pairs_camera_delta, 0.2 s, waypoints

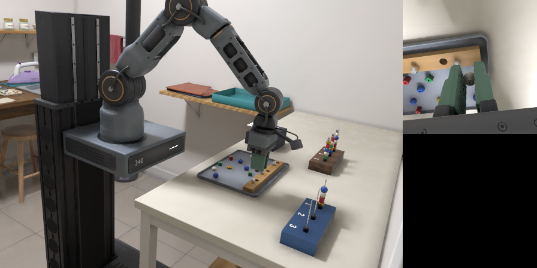R 167 88 983, -9 94 33, -51 24 -83, 14. Base. Camera 477, 8 -94 -32

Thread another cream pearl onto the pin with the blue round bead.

position x=+41 y=-5 z=-36 rotation rx=-0.3 ry=+0.7 rz=-0.1 grip=-4 | base forward=+0 left=+0 turn_left=+0.0
